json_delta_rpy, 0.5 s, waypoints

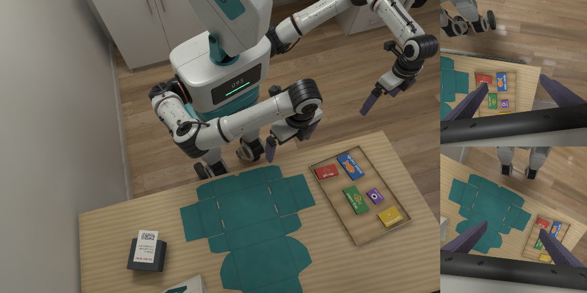R 441 -7 396, 0 0 -100, 0 100 0, 128. L 450 399 307, 0 0 -100, 0 100 0, 128. Base. Camera 673 -323 1174, -40 17 -90, 52 85 -7

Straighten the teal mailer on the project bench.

{"right": {"position": {"x": -0.8, "y": 0.6, "z": 0.0}, "rotation": {"roll": -0.1, "pitch": 0.0, "yaw": 0.0}}, "left": {"position": {"x": -0.8, "y": 0.6, "z": 0.1}, "rotation": {"roll": -0.1, "pitch": -0.2, "yaw": 0.0}}, "base": {"forward": 0.0, "left": 0.0, "turn_left": -13.6}}
